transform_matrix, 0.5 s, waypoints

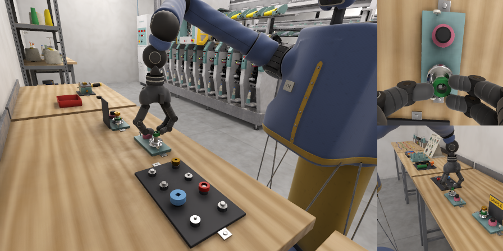R 696 -41 66, 0 0 -100, -94 -34 0, 17, tips 0 -20 159, 15 21 161, -15 19 160. Camera 770 657 365, -25 -90 -36, -97 25 5
matrix: 0.339 -0.941 -0.003 0.696 -0.941 -0.339 -0.004 -0.041 0.002 0.004 -1.000 0.066; gripper: 0.017; thumb: 0.000 -0.020 0.159; index: 0.015 0.021 0.161; middle: -0.015 0.019 0.160

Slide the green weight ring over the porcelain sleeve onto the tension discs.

matrix: 0.338 -0.941 0.001 0.697 -0.941 -0.338 -0.010 -0.042 0.010 0.003 -1.000 0.061; gripper: 0.003; thumb: 0.000 -0.004 0.149; index: 0.015 0.006 0.153; middle: -0.015 0.006 0.154
